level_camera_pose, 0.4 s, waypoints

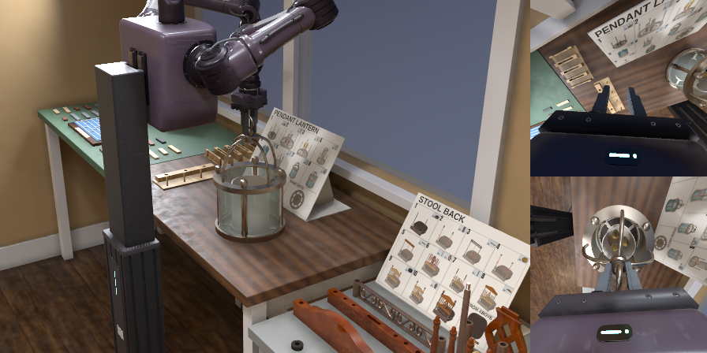R -48 656 1971, 0 100 0, 69 0 72, 23. L -51 624 2357, 0 100 0, 6 0 -100, 32. Base. Camera 990, 0 38 92, 100 0 0
R488664743500600500569500572023 L487656839500600500506500400032 B500500500

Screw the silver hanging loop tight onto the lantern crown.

R488664742500600500598500519000
